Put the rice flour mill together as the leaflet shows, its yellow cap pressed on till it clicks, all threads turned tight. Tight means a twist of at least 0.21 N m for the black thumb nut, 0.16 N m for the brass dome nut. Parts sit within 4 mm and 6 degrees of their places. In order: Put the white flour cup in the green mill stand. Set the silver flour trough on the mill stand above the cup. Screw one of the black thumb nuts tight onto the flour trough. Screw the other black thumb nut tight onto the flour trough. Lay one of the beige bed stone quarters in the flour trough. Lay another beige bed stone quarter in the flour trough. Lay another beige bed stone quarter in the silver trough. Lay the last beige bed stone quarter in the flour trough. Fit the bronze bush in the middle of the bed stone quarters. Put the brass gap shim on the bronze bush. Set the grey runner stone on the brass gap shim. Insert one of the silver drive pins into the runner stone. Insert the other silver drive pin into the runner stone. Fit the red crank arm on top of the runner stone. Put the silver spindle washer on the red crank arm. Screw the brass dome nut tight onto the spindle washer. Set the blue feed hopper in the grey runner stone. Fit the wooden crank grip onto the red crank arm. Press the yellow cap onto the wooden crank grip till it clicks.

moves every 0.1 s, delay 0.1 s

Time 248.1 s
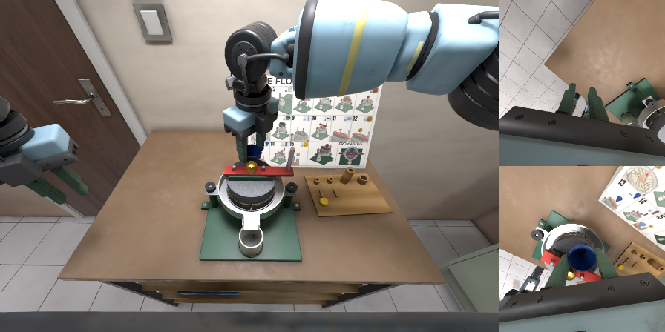C547 R499577331501600500570499571047e570516298 L415573298500600499585501552024e359528247 E500547

hold
R500501500500500500513
hold
hold
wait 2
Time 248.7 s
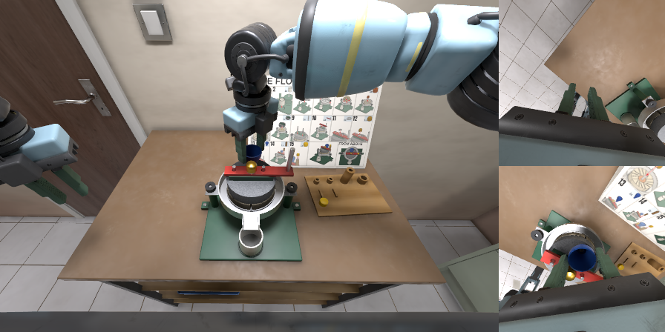C547 R499577331501600501570499571058e570516298 L415573298500600499585501552024e359528247 E500547

hold
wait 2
R500490500
R501480500
R507472500
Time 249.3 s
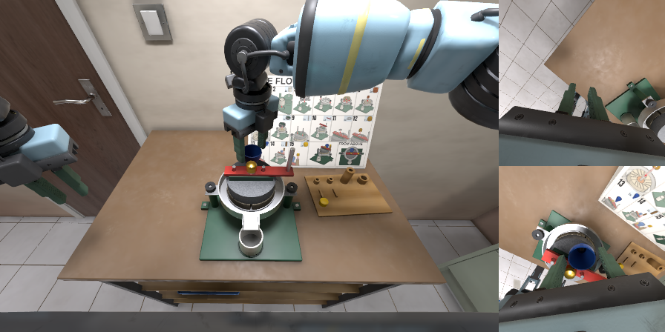C547 R499574331501600500570499571060e569515297 L415573298500600499585501552024e359528247 E500547

R516472502500501500497
R532487505500505500500
R546506507500509500496
R552519508499510500500e541506492
